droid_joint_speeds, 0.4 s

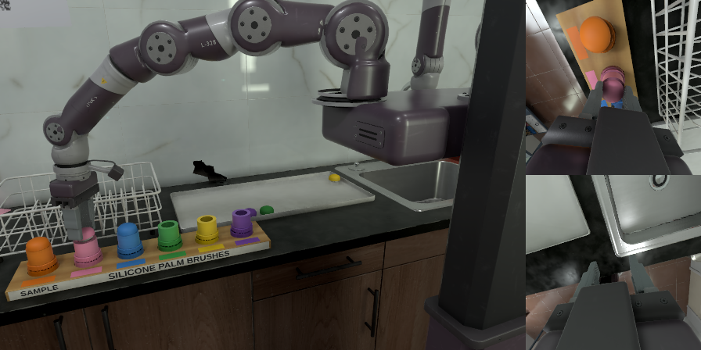R joints 6 16 42 119 3 -4 -2, 334 -214 200, 12 -2 -99, -10 -99 1, 56. L joints 64 83 5 41 0 48 0, 310 693 99, 2 4 -100, 90 -44 0, 38. Torso joints 919. Base. Camera -492 553 451, 89 -32 -31, -34 -94 -2

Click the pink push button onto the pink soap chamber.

[-0.01, 0.01, 0.00, 0.00, 0.02, 0.00, -0.01, 0.41, 0.00, -0.31, 0.25, 0.34, 0.00, -0.52, 0.00, 0.71, 0.001, 0.000, 0.000, 0.000]
